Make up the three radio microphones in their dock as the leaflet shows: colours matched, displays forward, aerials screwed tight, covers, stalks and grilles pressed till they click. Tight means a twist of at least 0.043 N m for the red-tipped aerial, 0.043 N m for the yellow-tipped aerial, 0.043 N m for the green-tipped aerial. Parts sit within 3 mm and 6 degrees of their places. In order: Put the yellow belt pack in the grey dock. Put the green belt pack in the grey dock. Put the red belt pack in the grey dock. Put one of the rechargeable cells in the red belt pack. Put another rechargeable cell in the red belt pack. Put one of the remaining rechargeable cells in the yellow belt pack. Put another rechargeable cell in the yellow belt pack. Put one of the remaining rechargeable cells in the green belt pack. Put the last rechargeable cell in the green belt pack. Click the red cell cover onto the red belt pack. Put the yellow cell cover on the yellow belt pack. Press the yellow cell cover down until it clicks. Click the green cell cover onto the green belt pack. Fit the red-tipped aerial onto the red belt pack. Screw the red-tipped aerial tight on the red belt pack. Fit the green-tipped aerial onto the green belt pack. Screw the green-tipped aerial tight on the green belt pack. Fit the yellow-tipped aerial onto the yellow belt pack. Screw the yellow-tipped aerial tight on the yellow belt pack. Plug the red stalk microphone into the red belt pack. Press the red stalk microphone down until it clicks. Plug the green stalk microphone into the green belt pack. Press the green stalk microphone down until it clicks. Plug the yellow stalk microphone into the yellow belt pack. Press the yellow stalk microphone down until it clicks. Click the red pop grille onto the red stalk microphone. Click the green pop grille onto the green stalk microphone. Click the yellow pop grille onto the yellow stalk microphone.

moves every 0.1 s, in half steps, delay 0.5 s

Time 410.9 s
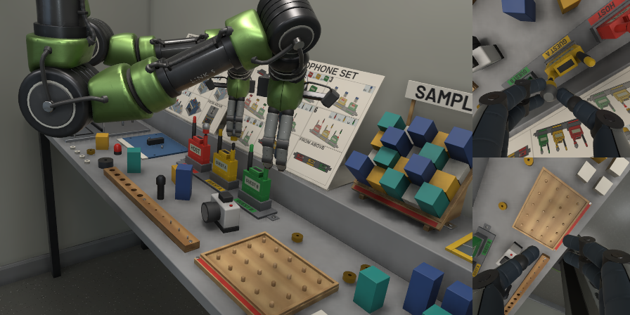C521 R522564412500600500475500403029t500476646i512523647m488522647e438541398 L504583508499600494507506600012t500514646i512485646m488485646e417532488

L496506499
L498508500
L498510500
L498510502
hold
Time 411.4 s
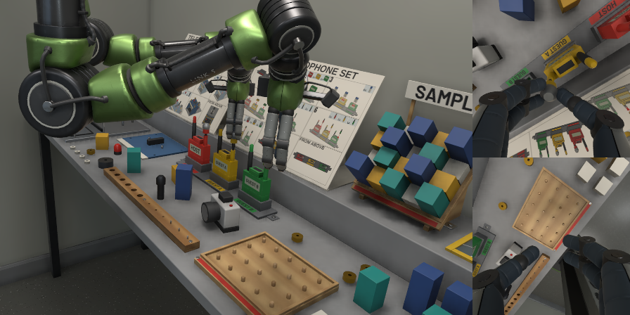C521 R522564412500600500475500403029t500476646i512523647m488522647e438541398 L504585508499600494507506600012t500514646i512485646m488485646e417532488

L496504501
hold
hold
hold
L498502500t500488495i500511496m500510496
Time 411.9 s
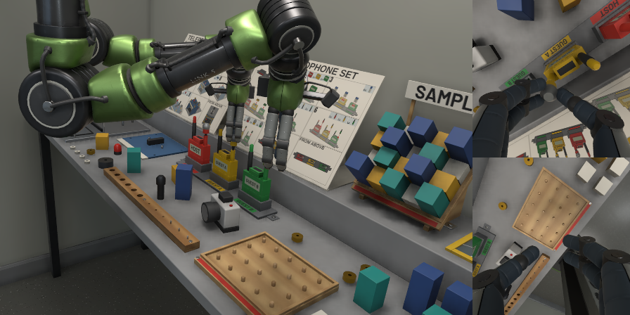C521 R522564412500600500475500403029t500476646i512523647m488522647e438541398 L504587508499600494507506600012t500514646i512485646m488485646e416532488

L498504500t500485493i500513495m500513495
L498508500
L496510499
L496514499i500514495
L496516501
L496520501
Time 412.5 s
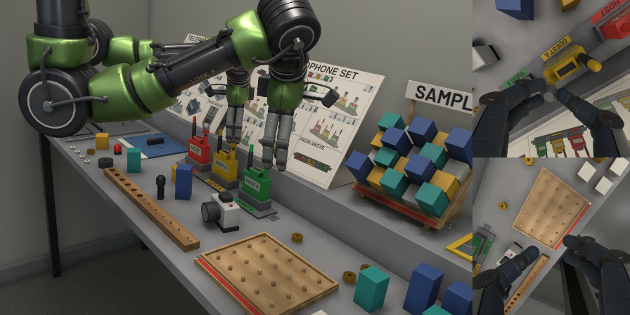C521 R522564412500600500475500403029t500476646i512523647m488522647e438541398 L504588508499600494507506600012t500514645i512485646m488485646e416532488

L496522501
hold
Lt500485494i500512496m500512496
L494516499
L496512499
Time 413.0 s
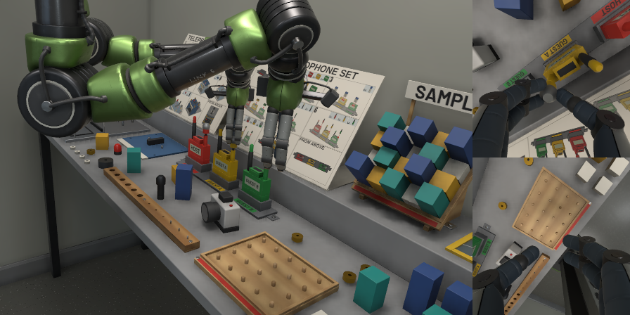C521 R521563412500600501475501403029t500476646i512523647m488522647e438541398 L504588508500600495507505600011t500513644i512486646m488485646e417532488

hold
L496512499
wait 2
L496506499t500492497i500506498m500506498
L496498501t500499500i500501500m500501500
L496484501t500502500i500499500m500499500
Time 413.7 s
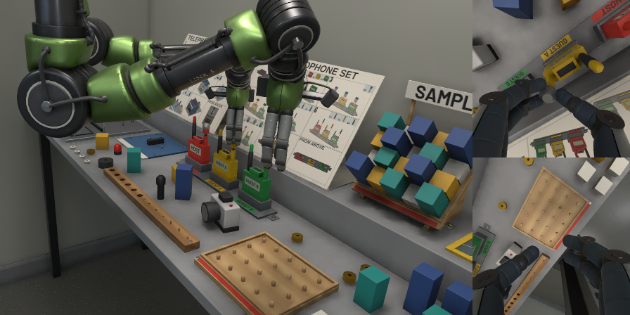C521 R521564412500600500475501403029t500476646i512523647m488522647e438541398 L504589508500600494507506600011t500513644i512486646m488484646e417532488

L490466499t500503500i500498500m500498500
L469440494502500498500t500503500i500497500m500497500
L441424486t500506500i500494500m500494500
L412424478504500499500t500507501m500496500
L392430475506500501500i500496500
L385442474506500501500m500499500
L387450474506500501500t500502500
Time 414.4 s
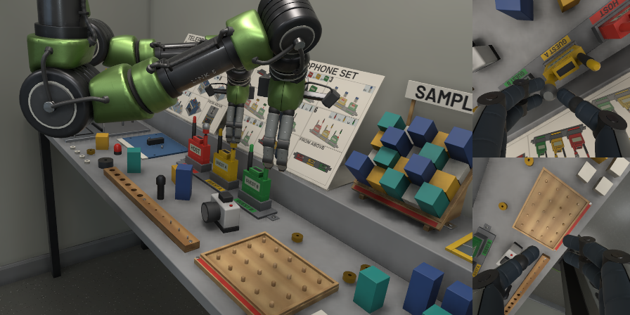C521 R522564412500600500475500403029t500476646i512523647m488522647e438541398 L503584508500600495507505600017t500516644i512483647m488482646e415532488

L404462478
L428472484t500501500
L455484490502500502500
hold
hold
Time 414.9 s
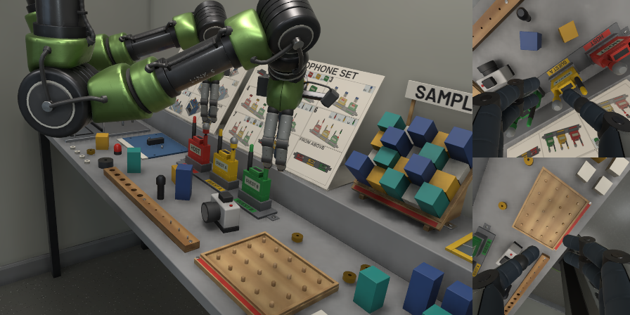C521 R521563412500600501475501403029t500476646i512523647m488522647e438541398 L483571503501600499508501600029t500523645i512478647m488477646e398538486

hold
hold
hold
hold
hold
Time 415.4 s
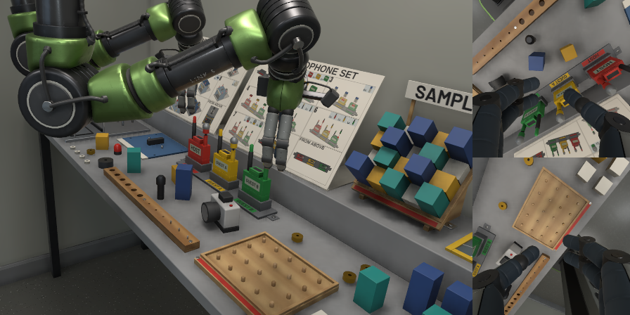C521 R522563412500600500475500403029t500476646i512523647m488522647e438541398 L474567501500600500508500600030t500524645i512477647m488477646e391540485

hold
hold
hold
hold
hold
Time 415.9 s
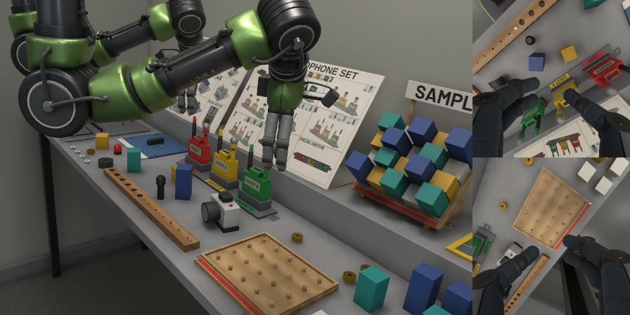C521 R522563412500600500475500403029t500476646i512523647m488522647e438541398 L474567501500600500508500600030t500524645i512477647m488477646e391540485

hold
hold
hold
hold
hold
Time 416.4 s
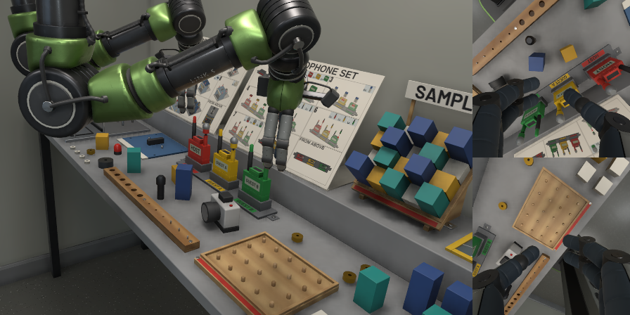C521 R522563412500600500475500403029t500476646i512523647m488522647e438541398 L474567501500600500508500600030t500524645i512477647m488477646e391540485

done
